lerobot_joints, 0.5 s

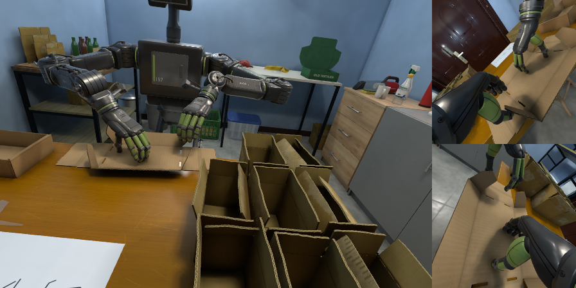R joints 81 29 -80 82 96 -59 -25, 537 -32 17, 2 0 -100, 28 96 1, 74, tips 15 2 125, 21 92 125, 4 91 125, -12 91 122, -27 92 108. L joints 75 57 -76 129 40 -62 59, 478 130 61, 28 -12 -95, -88 36 -31, 47, tips 14 -16 124, 21 -77 125, 4 -78 125, -12 -79 122, -27 -81 109. Torso joints 233. Base. Camera 1134 191 384, -89 5 -46, 0 99 11
{"right_j1.pos": 81.5, "right_j2.pos": 29.0, "right_j3.pos": -80.5, "right_j4.pos": 82.2, "right_j5.pos": 95.9, "right_j6.pos": -59.4, "right_j7.pos": -25.2, "right_grip.pos": 77, "right_thumb_x.pos": 14.8, "right_thumb_y.pos": 2.4, "right_thumb_z.pos": 124.5, "right_index_x.pos": 21.0, "right_index_y.pos": 91.7, "right_index_z.pos": 125.4, "right_middle_x.pos": 4.1, "right_middle_y.pos": 91.3, "right_middle_z.pos": 125.0, "right_ring_x.pos": -12.5, "right_ring_y.pos": 91.4, "right_ring_z.pos": 122.1, "right_little_x.pos": -27.1, "right_little_y.pos": 91.5, "right_little_z.pos": 108.4, "left_j1.pos": 74.9, "left_j2.pos": 56.6, "left_j3.pos": -76.2, "left_j4.pos": 129.5, "left_j5.pos": 39.6, "left_j6.pos": -62.3, "left_j7.pos": 58.9, "left_grip.pos": 49, "left_thumb_x.pos": 14.4, "left_thumb_y.pos": -15.7, "left_thumb_z.pos": 124.2, "left_index_x.pos": 21.4, "left_index_y.pos": -77.1, "left_index_z.pos": 125.2, "left_middle_x.pos": 4.1, "left_middle_y.pos": -77.9, "left_middle_z.pos": 125.2, "left_ring_x.pos": -12.4, "left_ring_y.pos": -78.9, "left_ring_z.pos": 121.6, "left_little_x.pos": -27.3, "left_little_y.pos": -80.6, "left_little_z.pos": 109.5, "t1.pos": 233.3, "forward.pos": 0.0, "left.pos": 0.0, "turn_left.pos": 0.0}

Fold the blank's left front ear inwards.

{"right_j1.pos": 80.7, "right_j2.pos": 28.9, "right_j3.pos": -80.9, "right_j4.pos": 81.9, "right_j5.pos": 95.7, "right_j6.pos": -59.0, "right_j7.pos": -25.5, "right_grip.pos": 77, "right_thumb_x.pos": 15.4, "right_thumb_y.pos": 4.3, "right_thumb_z.pos": 124.3, "right_index_x.pos": 21.0, "right_index_y.pos": 91.6, "right_index_z.pos": 125.4, "right_middle_x.pos": 2.2, "right_middle_y.pos": 96.5, "right_middle_z.pos": 126.0, "right_ring_x.pos": -12.5, "right_ring_y.pos": 91.6, "right_ring_z.pos": 122.1, "right_little_x.pos": -27.1, "right_little_y.pos": 92.4, "right_little_z.pos": 108.3, "left_j1.pos": 73.5, "left_j2.pos": 47.9, "left_j3.pos": -77.0, "left_j4.pos": 128.3, "left_j5.pos": 34.4, "left_j6.pos": -68.1, "left_j7.pos": 63.4, "left_grip.pos": 47, "left_thumb_x.pos": 15.3, "left_thumb_y.pos": -16.8, "left_thumb_z.pos": 123.7, "left_index_x.pos": 21.4, "left_index_y.pos": -76.8, "left_index_z.pos": 125.2, "left_middle_x.pos": 4.0, "left_middle_y.pos": -77.7, "left_middle_z.pos": 125.7, "left_ring_x.pos": -12.4, "left_ring_y.pos": -78.2, "left_ring_z.pos": 121.6, "left_little_x.pos": -27.3, "left_little_y.pos": -81.2, "left_little_z.pos": 109.6, "t1.pos": 233.0, "forward.pos": -0.1, "left.pos": 0.0, "turn_left.pos": 0.0}
